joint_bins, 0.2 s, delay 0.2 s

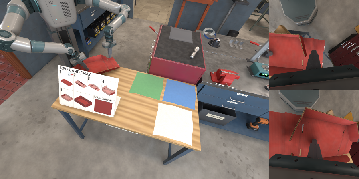R joints 85 35 -113 113 -107 48 -84, 535 -70 817, 8 34 -94, 21 91 35, 0. L joints 77 42 -93 112 76 -79 69, 554 183 854, 4 -7 -100, 2 100 -7, 0. Torso joints 726. Base. Camera 1441 -411 1650, -41 48 -78, 69 72 8

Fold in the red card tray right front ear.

128 128 128 128 128 128 128 0 131 115 130 101 133 124 105 6 128 128 128 128
